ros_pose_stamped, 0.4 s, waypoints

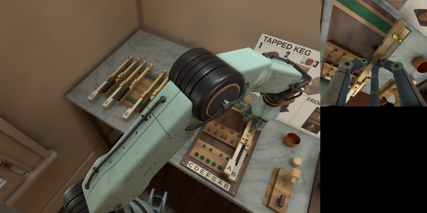R 359 -438 72, -2 6 -100, -37 -93 -4, 6, tips 0 -15 146, 5 7 143, -6 7 143. Base. Camera -52 -169 743, 54 12 -84, 17 -98 -2
pose: {position: {x: 0.3591, y: -0.4383, z: 0.0719}, orientation: {x: -0.981, y: 0.191, z: 0.016, w: 0.025}}
gripper: {position: 0.0060}
thumb: {thumb_x: 0.0000, thumb_y: -0.0150, thumb_z: 0.1456}
index: {index_x: 0.0050, index_y: 0.0073, index_z: 0.1433}
middle: {middle_x: -0.0056, middle_y: 0.0073, middle_z: 0.1430}
base: {forward: 0.0000, left: 0.0000, turn_left: 0.000}

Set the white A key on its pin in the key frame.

pose: {position: {x: 0.3577, y: -0.4382, z: 0.0606}, orientation: {x: -0.981, y: 0.190, z: -0.013, w: 0.019}}
gripper: {position: 0.0133}
thumb: {thumb_x: 0.0000, thumb_y: 0.0083, thumb_z: 0.1313}
index: {index_x: -0.0158, index_y: -0.0091, index_z: 0.1244}
middle: {middle_x: 0.0151, middle_y: -0.0081, middle_z: 0.1251}
base: {forward: -0.0002, left: 0.0000, turn_left: 0.000}
